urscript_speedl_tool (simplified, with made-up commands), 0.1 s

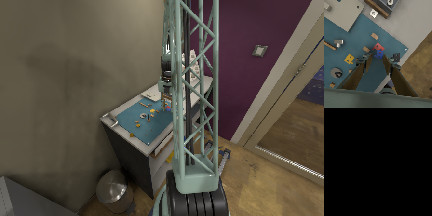R 45 589 720, 2 100 0, 98 -2 -19, 46. Head -53 39. Camera 618, 0 63 77, 100 0 0

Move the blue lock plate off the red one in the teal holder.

speedl(in_tool([-0.001, 0.002, 0.009, 0.00, 0.00, 0.00]), a=5)
rq_move(188)
set_head([0.00, 0.00])
